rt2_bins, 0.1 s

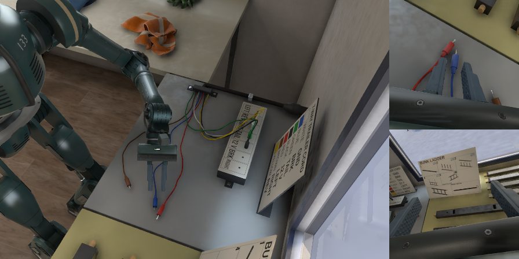R 369 -453 433, 89 30 -34, 28 -96 -9, 110. L 496 52 42, 40 -71 -59, -87 -50 1, 25. Base. Camera 806 -364 919, -28 58 -77, 87 48 4

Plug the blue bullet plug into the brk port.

0 128 128 128 128 128 128 0 129 126 127 128 127 128 211 128 128 128
